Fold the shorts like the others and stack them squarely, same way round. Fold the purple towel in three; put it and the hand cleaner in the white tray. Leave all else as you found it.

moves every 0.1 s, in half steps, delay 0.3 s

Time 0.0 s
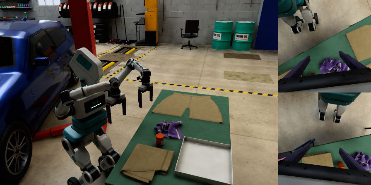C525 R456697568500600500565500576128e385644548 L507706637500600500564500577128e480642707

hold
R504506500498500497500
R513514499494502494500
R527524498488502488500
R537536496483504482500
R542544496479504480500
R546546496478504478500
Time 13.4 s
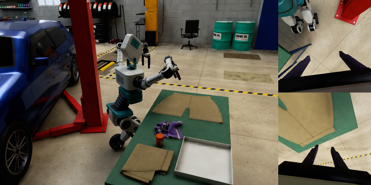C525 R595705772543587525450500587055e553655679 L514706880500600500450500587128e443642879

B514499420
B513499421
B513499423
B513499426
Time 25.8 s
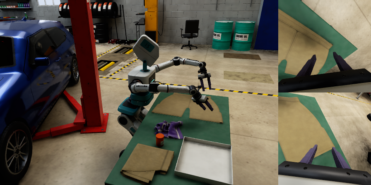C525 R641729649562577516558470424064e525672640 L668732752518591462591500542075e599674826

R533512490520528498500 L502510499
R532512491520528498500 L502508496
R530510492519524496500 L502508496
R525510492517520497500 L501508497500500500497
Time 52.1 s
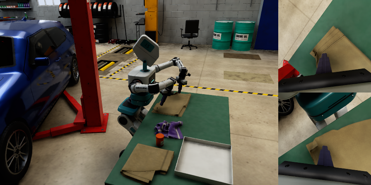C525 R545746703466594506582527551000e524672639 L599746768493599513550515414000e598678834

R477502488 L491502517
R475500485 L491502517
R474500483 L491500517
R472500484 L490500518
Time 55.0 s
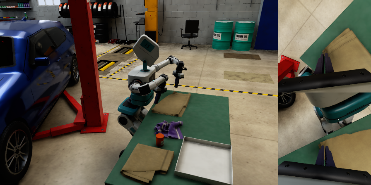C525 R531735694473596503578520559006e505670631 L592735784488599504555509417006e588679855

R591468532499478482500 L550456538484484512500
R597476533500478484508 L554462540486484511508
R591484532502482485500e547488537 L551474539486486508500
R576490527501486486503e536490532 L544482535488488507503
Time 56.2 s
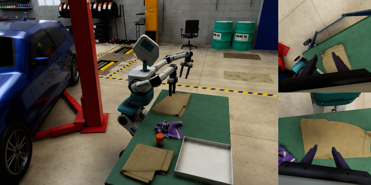C525 R571721709500600500555500583064e527660648 L614715802475593472574500433064e579682867

B497500510
B493500527
R499500503 L499500503 B488500544
L499500505 B485499555
L498500504500498500500 B484499558
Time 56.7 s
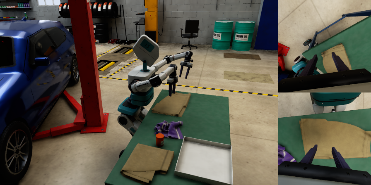C525 R571721710500600500555500584064e528660649 L613715803475593472575500434064e577682868

R502500499 B485499554
B488499543
B493500526
L502500496
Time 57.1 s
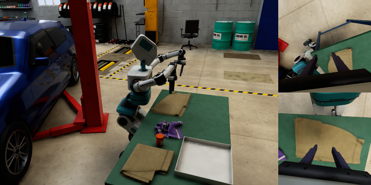C525 R572721723500600500543500590064e539660658 L601715821479593469583500445064e553682882

R501502497 L502500496500502500500
hold
L500500500
hold
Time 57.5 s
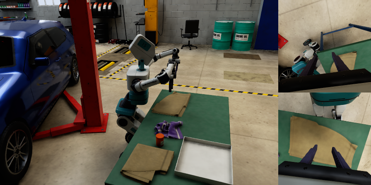C525 R571721734500600500532500595064e545660664 L589715835483593467589500455064e539682889

hold
hold
R509500511
R521500524
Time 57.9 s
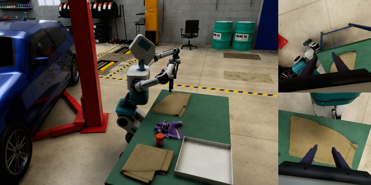C525 R572721733500600500533500594064e545660663 L590715834483593467589500454064e540682888

R535502540
R546504550
R550508554
R550510557
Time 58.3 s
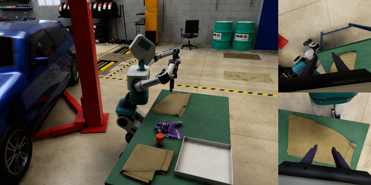C525 R575721737500600500533500594064e547660666 L590715834483593467589500454064e540682888

R549510555
R547512551
R544516546e517506555
R541518545
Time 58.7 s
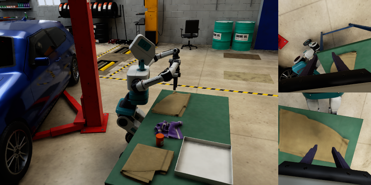C525 R585723749499600499533501595064e554662680 L590715834483593467589500454064e540682888

R537518543
R535520540501502497500
R535520535
R531524533
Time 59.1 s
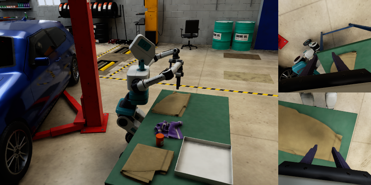C525 R594726759499600500533501595064e558664693 L590715834483593467589500454064e540682888

R528526532
R527530530
R526542529
R524556525
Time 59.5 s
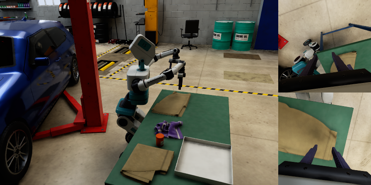C525 R602731768500600500534501594064e560668704 L590715834483593467589500454064e540682888

R519562521
R515564517
R507556508
R502542503
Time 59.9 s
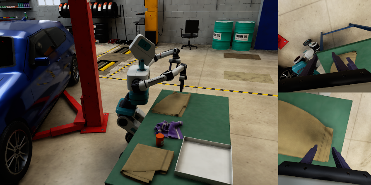C525 R607742774500600500534500594064e562675713 L590715834483593467589500454064e540682888

R500528500
R500518500
R500510500
hold
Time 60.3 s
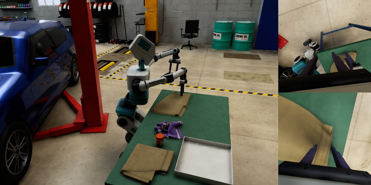C525 R608753776500600500534500594064e563681716 L590715834483593467589500454064e540682888

hold
hold
Re503514493
hold
R502506499499500503500e502520503
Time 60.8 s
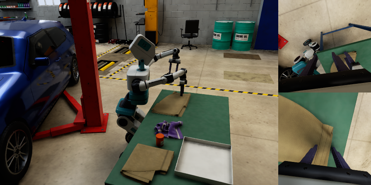C525 R608754776500600499534500594064e563682716 L589715834483593467589500454064e540682888

R502506499491500505500e497520530
R500504500489500504500
hold
hold
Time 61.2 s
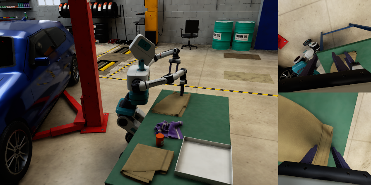C525 R608754776500600499533501594064e563685717 L589715834483593467589500454064e540682888

R502502499500500500491
hold
hold
R500502500
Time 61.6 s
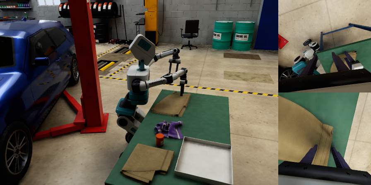C525 R608754776498600494533507594064e562686722 L590715834483593467589500454064e540682888

R501502502500500500490
R499502498
R497504495502500499490
R498504492502500499490
